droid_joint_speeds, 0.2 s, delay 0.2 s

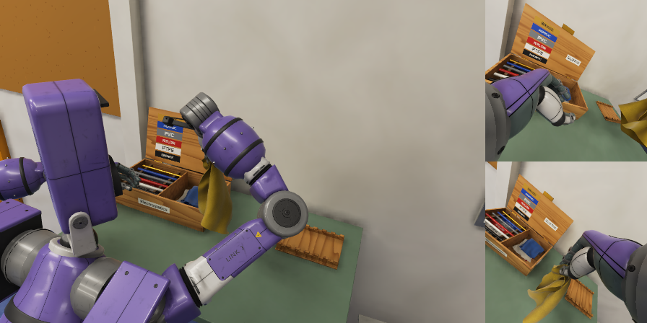R joints 148 36 -63 104 81 -101 55, 500 -88 356, 14 3 -99, 97 18 14, 0, tips 15 39 125, 21 52 126, 4 50 126, -13 48 122. L joints 117 92 -78 132 93 -24 75, 477 184 200, 17 -89 -43, -98 -19 0, 34, tips 15 -22 124, 21 -71 125, 4 -71 125, -13 -72 122. Torso joints 330. Base. Camera -253 -493 787, 82 34 -46, 41 -91 6

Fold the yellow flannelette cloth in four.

[0.00, 0.00, 0.00, 0.00, 0.00, 0.00, 0.00, 1.00, 0.000, 0.000, 0.000, 0.000, 0.000, 0.000, 0.000, 0.000, 0.000, 0.000, 0.000, 0.000, 0.00, 0.00, 0.00, 0.00, 0.00, 0.00, 0.00, 0.64, 0.000, 0.000, 0.000, 0.000, 0.000, 0.000, 0.000, 0.000, 0.000, 0.000, 0.000, 0.000, 0.000, -0.055, 0.148, 0.01]
